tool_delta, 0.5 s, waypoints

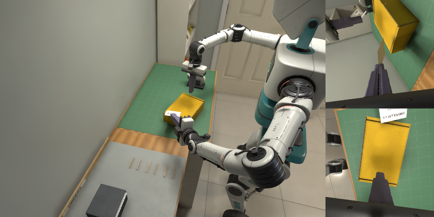R 174 695 960, -1 100 -2, -85 0 53, 0. L 60 694 733, -33 24 91, -5 96 -27, 0. Base. Camera 851, 1 66 75, 100 -1 0

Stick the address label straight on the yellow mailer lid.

R507502504500498500500 L595487599505535508499 B500500500
